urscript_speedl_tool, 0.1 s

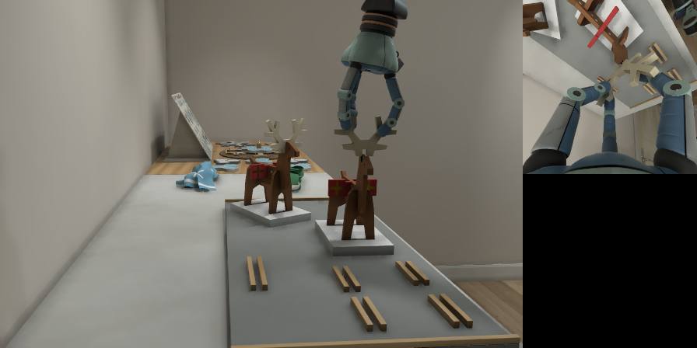R 161 70 856, -21 98 -3, 29 4 -96, 35, tips 0 -7 147, 42 24 147, -19 10 148. Camera 322, 0 19 98, 100 0 0

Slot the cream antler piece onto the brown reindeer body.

speedl(in_tool([0.016, 0.001, 0.057, 0.00, 0.00, 0.00]), a=5)
rq_move(198)
set_thumb([0.000, 0.000, 0.000])
set_index([0.000, 0.000, 0.000])
set_middle([0.000, 0.000, 0.000])
